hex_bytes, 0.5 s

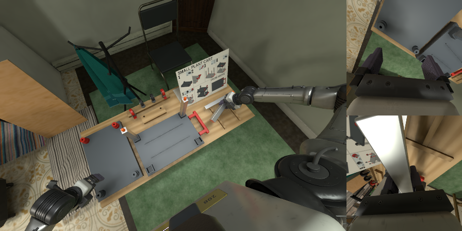R 326 703 350, -35 92 15, 74 38 -55, 30. L -359 606 -107, -2 100 8, 55 -6 83, 94. Base. Head -29 69. Camera 871, 0 93 36, 100 0 0

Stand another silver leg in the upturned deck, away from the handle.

40D60F6BAA9E80743CFFF800800800800800800000800800800800800
